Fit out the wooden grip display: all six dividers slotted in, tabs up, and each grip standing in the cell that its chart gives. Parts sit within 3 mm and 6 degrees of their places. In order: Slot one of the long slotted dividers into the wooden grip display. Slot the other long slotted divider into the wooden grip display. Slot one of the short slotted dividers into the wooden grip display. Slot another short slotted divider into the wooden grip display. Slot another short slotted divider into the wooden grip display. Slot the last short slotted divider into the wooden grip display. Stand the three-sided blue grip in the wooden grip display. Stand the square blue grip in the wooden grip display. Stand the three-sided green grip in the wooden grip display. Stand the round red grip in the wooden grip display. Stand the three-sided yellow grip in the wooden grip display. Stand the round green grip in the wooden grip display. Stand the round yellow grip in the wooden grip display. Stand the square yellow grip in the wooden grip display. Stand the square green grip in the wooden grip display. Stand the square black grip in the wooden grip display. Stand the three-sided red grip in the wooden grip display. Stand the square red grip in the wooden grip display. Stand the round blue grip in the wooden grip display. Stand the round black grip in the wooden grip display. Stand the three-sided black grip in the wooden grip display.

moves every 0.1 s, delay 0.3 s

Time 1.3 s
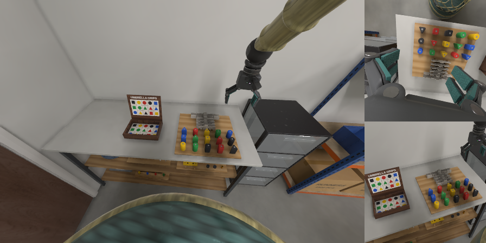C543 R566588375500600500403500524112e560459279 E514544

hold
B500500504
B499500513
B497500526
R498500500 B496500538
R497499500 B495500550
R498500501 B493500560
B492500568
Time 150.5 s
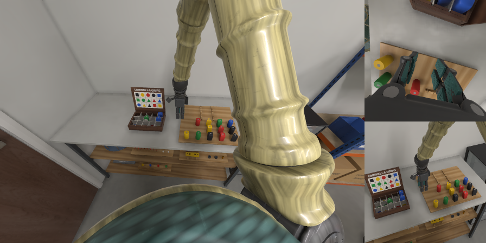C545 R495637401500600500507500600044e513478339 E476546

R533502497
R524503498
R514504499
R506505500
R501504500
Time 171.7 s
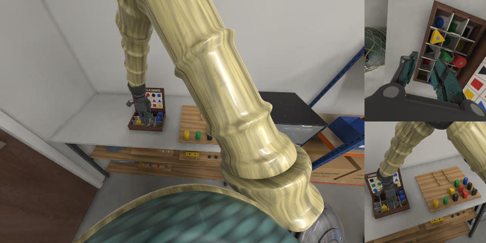C545 R440637391500600500507500600044e482487330 E476546

R552501486e533485503
R552500486
R552500485
R552500485
R552500486
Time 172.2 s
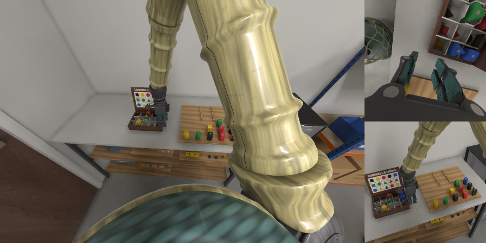C545 R468637384500600500507500600044e499477330 E476546

R552500487
R552500486
R551500486
R547501487e533494501
R542502489e530495501
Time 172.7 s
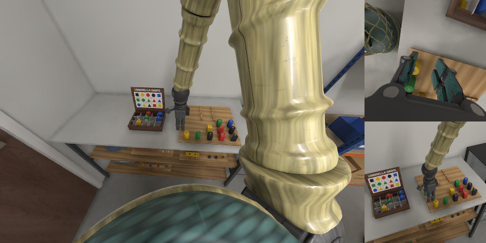C545 R496637376500600500507500600044e515471330 E476546

R533502492e520498501
R523503493e511499501
R512504496e504501503
R506505498e500503504
R503504500e497503503
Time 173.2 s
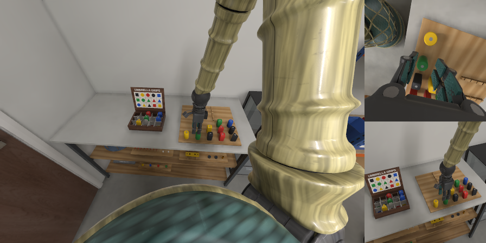C545 R518638370499600500507500600044e532468331 E476546

R501503500e497502503
R499502500e498501502
Re499501501
hold
hold
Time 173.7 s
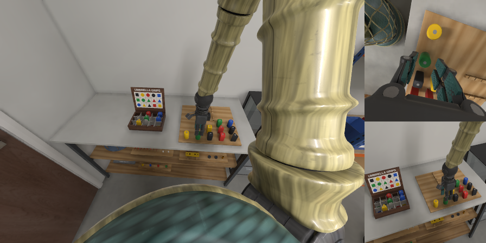C545 R521640369500600500507500600044e533469332 E476546

R500499499
hold
R500500500
R500503500
R500507499
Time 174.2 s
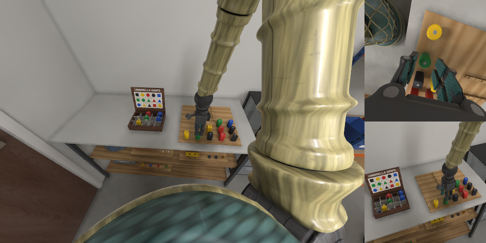C545 R521640369500600500507500600044e533469332 E476546

R500510499
R500511499
R500510500
R500507500
R500503500
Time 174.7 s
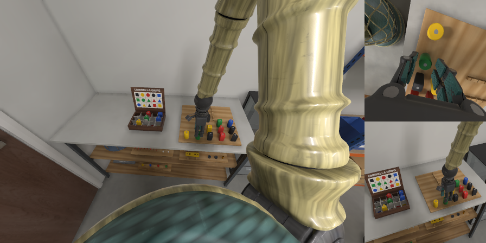C545 R521643369500600500507500600044e532471335 E476546

hold
R500500499500500500460
R500500500500500500460
R500500500500500500460
R500500500500499500469
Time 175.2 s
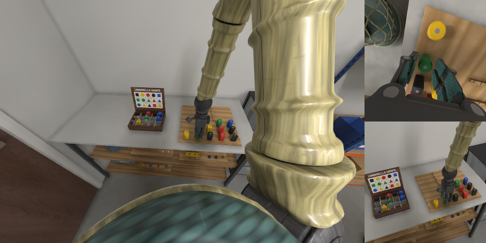C545 R521646369500600500507500600044e531473338 E476546

hold
R500500499500500500500
hold
hold
hold
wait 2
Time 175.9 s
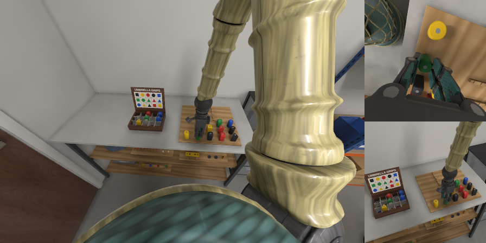C545 R521646369500600500507500600030e532473338 E476546

R499497500
R499494500
R499486500
R498478501
R490470504
R479466508499500500500
R465471513498500500500
R454480518
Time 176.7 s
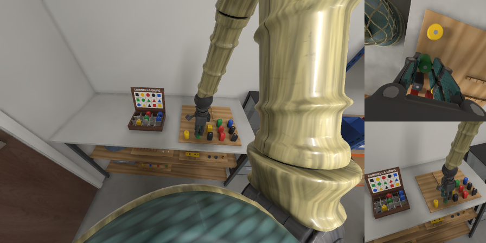C545 R521641369500600500507500600030e533469333 E476546

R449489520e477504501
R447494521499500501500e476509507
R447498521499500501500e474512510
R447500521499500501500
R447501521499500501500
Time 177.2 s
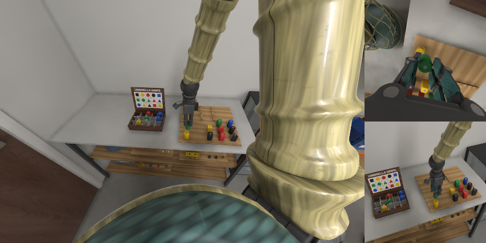C545 R502628377501600498507502600030e525465325 E476546

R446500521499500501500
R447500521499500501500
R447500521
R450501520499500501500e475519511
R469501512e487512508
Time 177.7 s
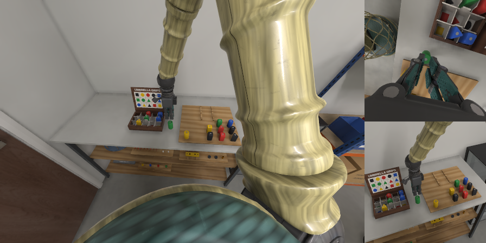C545 R473627388500600495507505600003e508472329 E476546

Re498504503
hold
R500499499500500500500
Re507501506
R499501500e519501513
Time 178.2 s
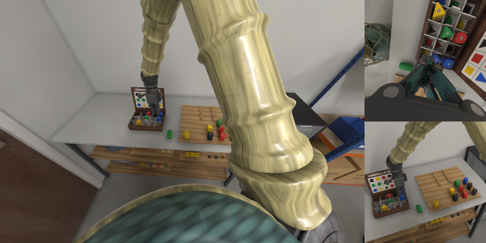C545 R454628396500600493507507600000e498480333 E476546

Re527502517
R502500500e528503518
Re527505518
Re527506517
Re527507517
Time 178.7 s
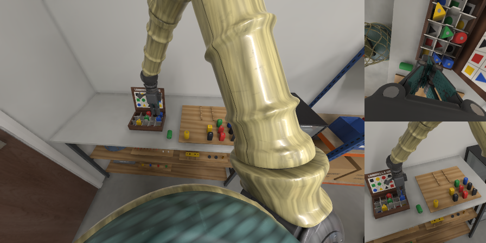C545 R454628396500600494507506600000e504480338 E476546

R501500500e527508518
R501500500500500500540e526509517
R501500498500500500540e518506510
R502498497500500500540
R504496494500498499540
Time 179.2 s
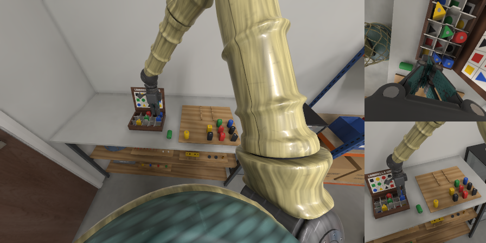C545 R454628396500600494507506600000e518484347 E476546

R506495492500495499521
R507497492500490498500
R508498493501487497500
R507498492501485496500
R507498491501483495500e500496496
